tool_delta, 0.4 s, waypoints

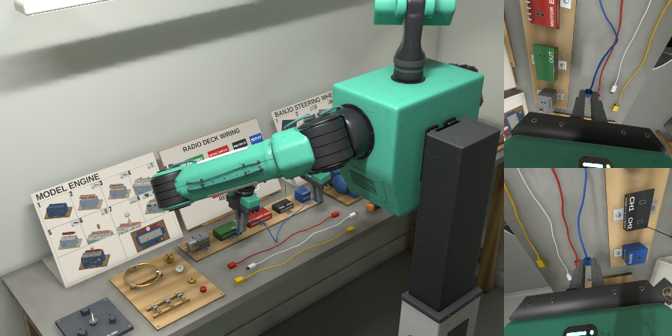R 199 1120 1848, 13 98 12, -62 -1 79, 12. L -63 1099 1644, -10 99 -6, 62 1 -78, 12. Base. Camera 1202, -1 48 88, 100 3 0

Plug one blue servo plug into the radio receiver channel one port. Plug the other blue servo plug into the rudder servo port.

R476511475501545500488 L584500479500552500488 B500500500
